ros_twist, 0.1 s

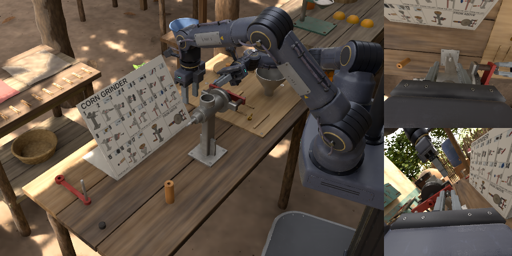R 523 -42 1015, 26 96 -1, 83 -23 -50, 14. L 567 107 1045, 0 0 -100, -25 -97 0, 43. Base. Camera 93 1148 1856, 32 -70 -64, -91 -41 -1

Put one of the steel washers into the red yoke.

right_twist: {linear: {x: 0.011, y: 0.033, z: 0.002}, angular: {x: 0.00, y: 0.00, z: 0.00}}
right_gripper: {position: 0.000}
left_twist: {linear: {x: 0.000, y: 0.000, z: 0.000}, angular: {x: 0.00, y: 0.00, z: 0.00}}
left_gripper: {position: 0.043}
cmd_vel: {linear: {x: 0.000, y: 0.000}, angular: {z: 0.00}}
